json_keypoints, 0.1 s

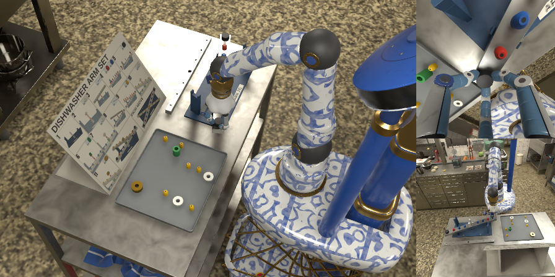R 359 -66 74, -1 0 -100, -97 -24 1, 21, tips 0 -21 145, 15 11 145, -14 9 145. Base. Camera 82 837 1360, 18 -53 -83, -93 -37 3
{"arm": {"points": [360.4, -65.9, 194.3, 379.5, -60.6, 74.1, 339.3, -70.5, 74.4], "thumb": [0.0, -20.9, 145.3], "index": [14.8, 10.5, 145.0], "middle": [-14.5, 8.7, 145.5]}, "base": [0.0, 0.0, 0.000]}

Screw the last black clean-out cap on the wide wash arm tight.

{"arm": {"points": [362.1, -68.0, 195.2, 375.3, -65.7, 75.2, 348.6, -68.9, 75.2], "thumb": [-1.0, 0.0, 134.3], "index": [-8.1, -6.5, 128.0], "middle": [10.1, -8.2, 127.4]}, "base": [-0.1, 0.0, 0.000]}
